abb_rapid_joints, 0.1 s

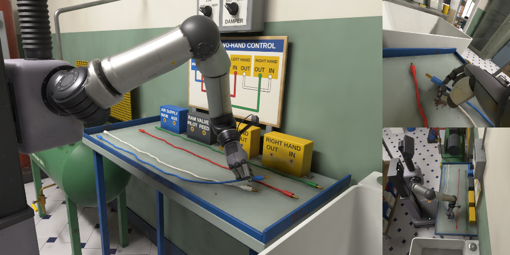R joints 134 43 7 107 92 80 21, 389 -415 30, 25 -43 -87, -87 -49 -1, 0, tips 15 30 90, 16 46 91, 5 38 52, -8 36 47. Torso joints 699. Base. Camera -270 -772 386, 73 63 -27, 66 -75 1
MoveAbsJ [134.2,43.2,7.2,107.0,92.2,80.2,21.3], vmax, fine, tool0;
g_MoveTo 0.0;
Set_thumb [15.2,29.5,89.9];
Set_index [15.9,45.7,91.4];
Set_middle [5.4,37.8,52.5];
Set_ring [-8.5,36.2,46.8];
Set_torso [699.2];
Set_base [0.0,0.0,0.0];

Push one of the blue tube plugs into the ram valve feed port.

MoveAbsJ [133.8,37.8,13.4,110.5,94.1,81.4,21.8], vmax, fine, tool0;
Set_thumb [15.3,32.7,88.7];
Set_index [16.7,42.1,89.8];
Set_middle [5.4,37.9,53.5];
Set_ring [-8.4,36.3,46.7];
